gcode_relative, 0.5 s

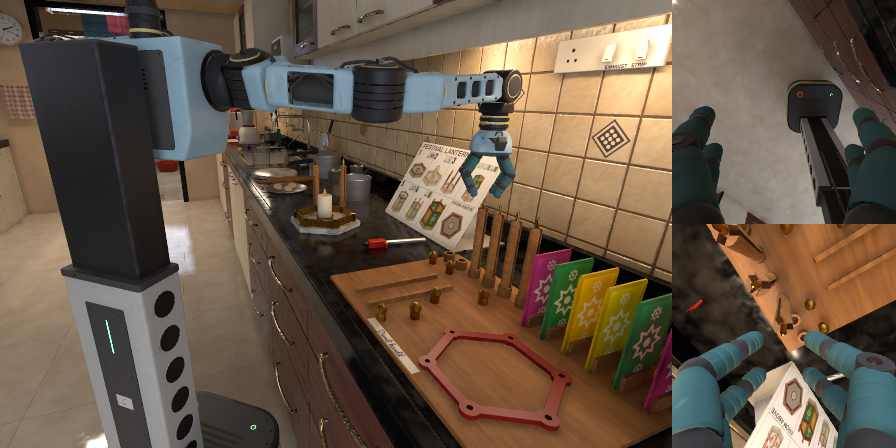R 262 -713 223, 1 1 -100, -19 98 1, 33, tips 18 -25 131, 19 25 131, -19 25 131, -19 -25 131. L 378 250 359, 0 0 -100, 0 -100 0, 112, tips 19 66 131, 19 -66 131, -19 -66 131, -19 66 131. Base. Camera -618 -666 415, 89 32 -32, 34 -94 1

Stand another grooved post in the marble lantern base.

T1 G91 G1 X0.4 Y0.0 Z-28.1 A-0.8 B0.4 C0.5 S33.5
